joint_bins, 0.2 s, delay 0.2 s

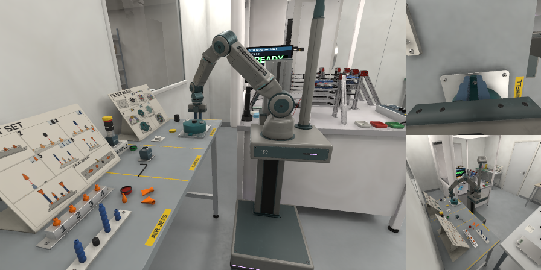R joints 91 39 -32 104 28 45 -136, -153 -460 32, 0 0 -100, 3 100 0, 14. Torso joints 513. Base. Camera 1065 -141 420, -91 -22 -35, -22 98 -5

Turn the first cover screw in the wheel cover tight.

132 128 128 128 128 128 124 30 128 128 128 128
